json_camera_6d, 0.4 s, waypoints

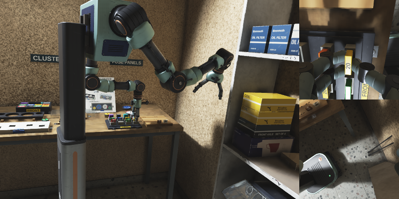R 329 -35 1266, -19 76 62, 97 22 2, 126, tips 0 -75 146, 12 74 147, -12 74 147. L -95 131 1545, -10 94 33, 28 34 -90, 2, tips 0 9 144, 12 -10 146, -12 -9 146. Base. Camera 561, 7 -97 -24
{"right": {"position": [0.329, -0.035, 1.266], "rotation": [0.123, -0.608, 0.784, 0.975, 0.222, 0.019], "gripper": 0.126, "thumb": [0.000, -0.075, 0.146], "index": [0.012, 0.074, 0.147], "middle": [-0.012, 0.074, 0.147]}, "left": {"position": [-0.095, 0.131, 1.545], "rotation": [0.956, -0.004, 0.292, 0.276, 0.341, -0.899], "gripper": 0.002, "thumb": [0.000, 0.009, 0.144], "index": [0.012, -0.010, 0.146], "middle": [-0.012, -0.009, 0.146]}, "base": [0.000, 0.000, 0.000]}

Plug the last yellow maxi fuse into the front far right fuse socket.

{"right": {"position": [0.329, -0.035, 1.267], "rotation": [0.123, -0.608, 0.785, 0.975, 0.222, 0.019], "gripper": 0.126, "thumb": [0.000, -0.075, 0.146], "index": [0.012, 0.074, 0.147], "middle": [-0.012, 0.074, 0.147]}, "left": {"position": [-0.097, 0.148, 1.549], "rotation": [0.955, 0.006, 0.295, 0.276, 0.336, -0.900], "gripper": 0.000, "thumb": [0.000, -0.028, 0.116], "index": [0.012, 0.023, 0.126], "middle": [-0.012, 0.024, 0.126]}, "base": [0.000, 0.000, 0.000]}
